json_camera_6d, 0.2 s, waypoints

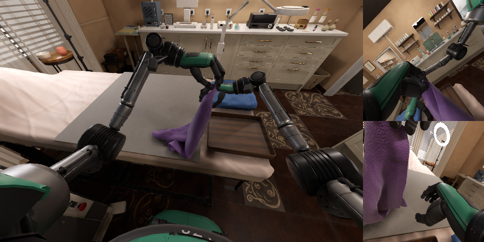R 121 -86 585, -47 65 60, -75 -65 12, 44, tips 15 17 124, 21 76 126, 4 76 125, -12 77 121, -28 79 109. L 109 -114 402, 56 66 50, -79 24 57, 0, tips 18 -42 123, 21 -57 125, 4 -55 124, -12 -52 122, -28 -54 109. Base. Head 10 42. Camera 1328, -2 -68 -73
{"right": {"position": [0.121, -0.086, 0.585], "rotation": [-0.461, 0.395, -0.795, -0.754, -0.646, 0.117], "gripper": 0.044, "thumb": [0.015, 0.017, 0.124], "index": [0.021, 0.076, 0.126], "middle": [0.004, 0.076, 0.125], "ring": [-0.012, 0.077, 0.121], "little": [-0.028, 0.079, 0.109]}, "left": {"position": [0.109, -0.114, 0.402], "rotation": [-0.250, 0.713, -0.655, -0.787, 0.245, 0.566], "gripper": 0.000, "thumb": [0.018, -0.042, 0.123], "index": [0.021, -0.057, 0.125], "middle": [0.004, -0.055, 0.124], "ring": [-0.012, -0.052, 0.122], "little": [-0.028, -0.054, 0.109]}, "base": [0.000, 0.000, 0.000], "head": [0.175, 0.734]}

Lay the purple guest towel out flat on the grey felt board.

{"right": {"position": [0.120, -0.086, 0.586], "rotation": [-0.454, 0.397, -0.798, -0.759, -0.641, 0.112], "gripper": 0.044, "thumb": [0.015, 0.017, 0.124], "index": [0.021, 0.076, 0.126], "middle": [0.004, 0.076, 0.125], "ring": [-0.012, 0.076, 0.121], "little": [-0.028, 0.079, 0.109]}, "left": {"position": [0.109, -0.114, 0.402], "rotation": [-0.250, 0.713, -0.656, -0.787, 0.245, 0.566], "gripper": 0.000, "thumb": [0.016, -0.052, 0.119], "index": [0.021, -0.049, 0.122], "middle": [0.004, -0.053, 0.124], "ring": [-0.012, -0.051, 0.122], "little": [-0.028, -0.054, 0.109]}, "base": [0.000, 0.000, 0.000], "head": [0.175, 0.734]}
